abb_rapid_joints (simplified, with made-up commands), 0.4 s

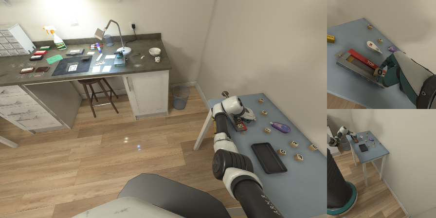R joints 41 -6 43 -49 -70 77, 628 -275 887, 6 -13 -99, 46 -88 14, 12, tips 15 28 124, 15 64 125, 6 45 62, -10 43 56, -22 42 51. Torso joints 421. Base. Head 18 50. Camera 69 21 1519, 61 20 -77, 31 -95 0
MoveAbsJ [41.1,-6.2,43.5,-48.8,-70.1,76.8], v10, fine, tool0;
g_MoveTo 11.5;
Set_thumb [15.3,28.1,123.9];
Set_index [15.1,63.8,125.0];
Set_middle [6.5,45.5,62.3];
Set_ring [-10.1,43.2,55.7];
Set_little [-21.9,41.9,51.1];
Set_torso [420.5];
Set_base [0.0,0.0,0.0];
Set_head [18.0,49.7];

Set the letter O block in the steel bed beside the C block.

MoveAbsJ [41.0,-6.1,43.3,-47.8,-70.3,76.4], v20, fine, tool0;
g_MoveTo 0.0;
Set_thumb [16.2,41.4,120.2];
Set_index [17.4,51.5,121.3];
Set_middle [6.5,45.6,62.4];
Set_ring [-10.2,43.5,55.4];
Set_little [-21.4,41.4,51.2];
Set_base [0.1,0.0,0.0];
